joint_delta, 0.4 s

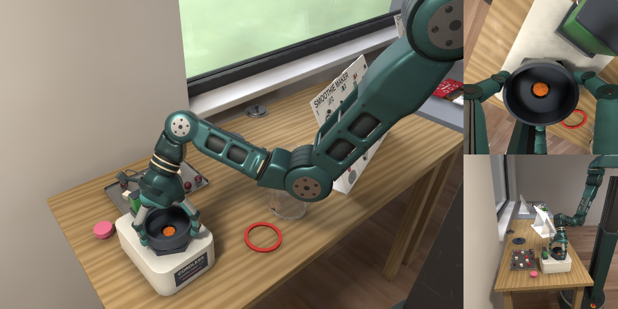R joints -48 20 92 34 -89 126, 332 366 128, 1 0 -100, 30 -95 0, 106, tips 0 -61 153, 53 31 153, -53 30 153. Torso joints 825. Base. Camera -249 480 742, 73 -35 -59, -44 -90 -2

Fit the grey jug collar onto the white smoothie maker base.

R498497476497520487485t500511500i478490499m522491499 T499 B500500500
